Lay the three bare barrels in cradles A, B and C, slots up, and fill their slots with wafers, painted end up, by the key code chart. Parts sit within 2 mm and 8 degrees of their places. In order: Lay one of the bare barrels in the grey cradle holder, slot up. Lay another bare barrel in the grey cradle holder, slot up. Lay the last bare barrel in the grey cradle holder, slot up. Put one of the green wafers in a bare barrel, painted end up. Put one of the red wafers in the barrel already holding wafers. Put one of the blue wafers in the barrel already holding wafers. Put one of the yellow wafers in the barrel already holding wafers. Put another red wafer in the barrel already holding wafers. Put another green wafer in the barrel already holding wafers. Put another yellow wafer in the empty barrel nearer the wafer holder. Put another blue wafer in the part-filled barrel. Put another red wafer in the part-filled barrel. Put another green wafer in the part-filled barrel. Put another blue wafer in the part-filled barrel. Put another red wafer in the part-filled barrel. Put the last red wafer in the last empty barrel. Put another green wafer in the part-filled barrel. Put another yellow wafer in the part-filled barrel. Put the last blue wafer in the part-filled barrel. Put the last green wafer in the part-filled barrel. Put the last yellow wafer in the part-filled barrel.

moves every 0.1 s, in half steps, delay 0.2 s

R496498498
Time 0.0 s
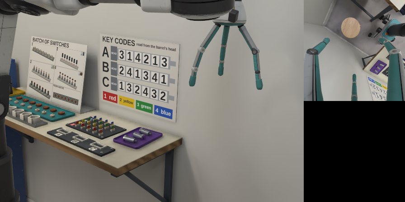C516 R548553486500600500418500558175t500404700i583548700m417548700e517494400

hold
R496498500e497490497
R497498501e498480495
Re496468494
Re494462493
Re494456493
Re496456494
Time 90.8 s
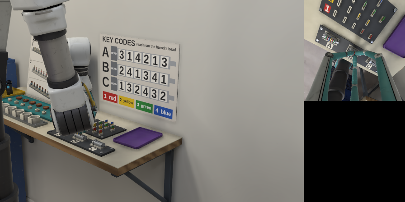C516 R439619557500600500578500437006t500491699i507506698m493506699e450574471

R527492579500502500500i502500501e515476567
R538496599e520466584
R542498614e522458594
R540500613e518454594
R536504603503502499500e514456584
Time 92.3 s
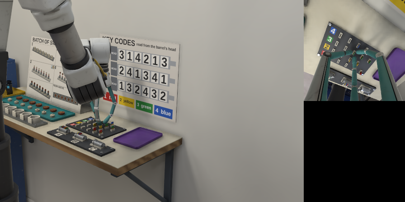C516 R452623591500600500577500436016t500486700i512507700m488507700e454562500

Rt500505500i496498500m504497500
Rt500505500i496497500m504497500
Rt500505500i496497500m505498500
Rt500505500i496497500m505498500
Rt500501500i495498500m505497500
Rt500503499i497498499m502497499
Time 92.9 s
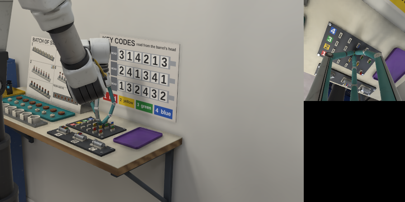C516 R452623591500600500577500436006t500491700i508505700m492505700e454562500

Rt500507497i493495496m506495496
R498496499t500509497i492495496m507495496
R498488499t500509497m508494497
R496480498i493495497
R493466490i493494497m507494497
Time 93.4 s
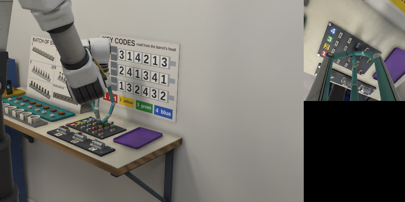C516 R452623591500600500577500436000t500493700i505503699m495504699e454562500

R489458475
R480462449e502520463
R471476420e499534440
R462488396498498499500e494542418
R457496383e488544406
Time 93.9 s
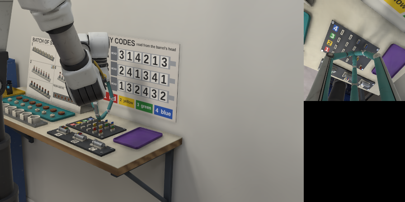C516 R451617587500600501577500436000t500493699i505504699m495504699e454563498

R458498386
R461500398
R470502418
R476504438497498501500
R485508460
